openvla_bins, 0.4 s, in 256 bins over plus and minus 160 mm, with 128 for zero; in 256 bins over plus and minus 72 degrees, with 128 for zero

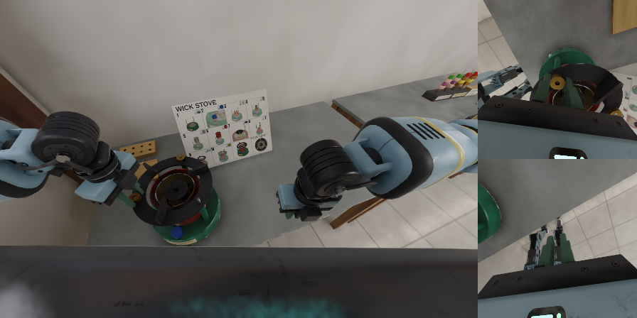R 143 145 421, -1 63 78, 100 -4 4, 12. L -279 101 423, 0 64 77, 19 -75 63, 27. Base. Camera 619, 0 -64 -77

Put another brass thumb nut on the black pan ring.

128 128 128 128 128 128 28 128 133 134 128 128 128 41 128 128 128
